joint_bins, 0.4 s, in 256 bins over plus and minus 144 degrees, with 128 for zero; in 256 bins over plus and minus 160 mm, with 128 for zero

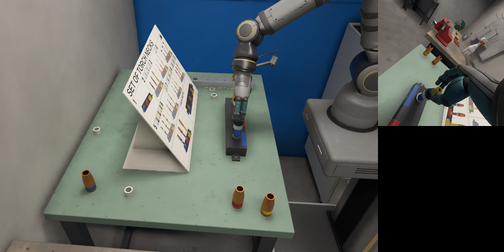R joints 11 10 9 117 44 55 -108, 419 87 133, 1 0 -100, 21 98 0, 21, tips 13 22 104, 20 56 105, 5 56 105. Torso joints 568. Base. Camera 515 742 627, 6 -76 -64, -100 -7 0

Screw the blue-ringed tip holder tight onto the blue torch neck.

125 141 132 109 111 149 108 67 128 128 128 128 128 128 128 128 128 128 128 128 128
